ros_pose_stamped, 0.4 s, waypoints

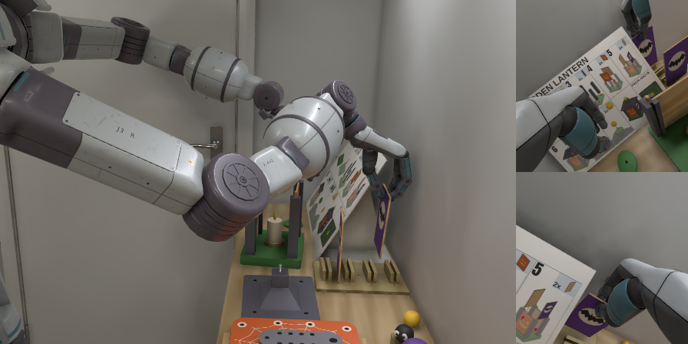R 847 134 1036, 10 -3 -99, 95 -28 11, 0, tips 22 48 152, 30 67 154, 6 69 154. L 737 462 990, 0 0 -100, -94 34 0, 16, tips 21 -39 153, 30 -76 155, 6 -76 155. Base. Camera 335 -972 1414, 17 95 -27, 98 -17 2
right_pose: {position: {x: 0.8472, y: 0.1343, z: 1.0365}, orientation: {x: 0.800, y: 0.597, z: 0.033, w: 0.042}}
right_gripper: {position: 0.0000}
right_thumb: {thumb_x: 0.0218, thumb_y: 0.0478, thumb_z: 0.1521}
right_index: {index_x: 0.0301, index_y: 0.0668, index_z: 0.1538}
right_middle: {middle_x: 0.0064, middle_y: 0.0686, middle_z: 0.1540}
left_pose: {position: {x: 0.7369, y: 0.4616, z: 0.9898}, orientation: {x: 0.575, y: -0.818, z: -0.001, w: 0.001}}
left_gripper: {position: 0.0163}
left_thumb: {thumb_x: 0.0211, thumb_y: -0.0395, thumb_z: 0.1531}
left_index: {index_x: 0.0299, index_y: -0.0759, index_z: 0.1546}
left_middle: {middle_x: 0.0063, middle_y: -0.0765, middle_z: 0.1549}
base: {forward: 0.0000, left: 0.0000, turn_left: 0.000}

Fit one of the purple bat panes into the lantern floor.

right_pose: {position: {x: 0.7818, y: 0.1119, z: 1.1402}, orientation: {x: 0.653, y: 0.748, z: 0.091, w: 0.079}}
right_thumb: {thumb_x: 0.0234, thumb_y: 0.0616, thumb_z: 0.1471}
right_index: {index_x: 0.0298, index_y: 0.0571, index_z: 0.1499}
right_middle: {middle_x: 0.0062, middle_y: 0.0644, middle_z: 0.1519}
left_pose: {position: {x: 0.7367, y: 0.4619, z: 0.9904}, orientation: {x: 0.575, y: -0.818, z: -0.001, w: 0.000}}
left_gripper: {position: 0.0166}
left_thumb: {thumb_x: 0.0211, thumb_y: -0.0390, thumb_z: 0.1537}
left_index: {index_x: 0.0299, index_y: -0.0758, index_z: 0.1547}
left_middle: {middle_x: 0.0063, middle_y: -0.0766, middle_z: 0.1549}
base: {forward: 0.0001, left: 0.0000, turn_left: 0.000}
